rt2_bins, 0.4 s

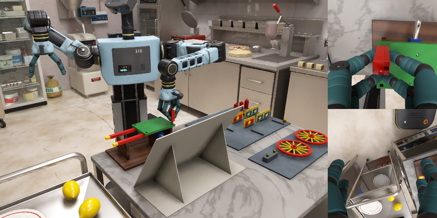R 263 -395 365, 0 0 -100, 0 100 0, 112, tips 19 -66 131, 19 66 131, -19 66 131, -19 -66 131. L 422 105 158, -1 2 -100, 36 -93 -2, 12, tips 18 14 130, 19 -14 131, -19 -6 127, -19 5 128. Base. Camera 1523 -227 645, -90 25 -37, 28 96 -2

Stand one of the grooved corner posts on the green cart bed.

0 128 128 128 128 128 128 0 128 128 128 128 128 128 128 128 128 128 128 128 127 127 125 130 128 128 255 128 128 129 128 128 128 128 128 128 128 128 128 128 128 128
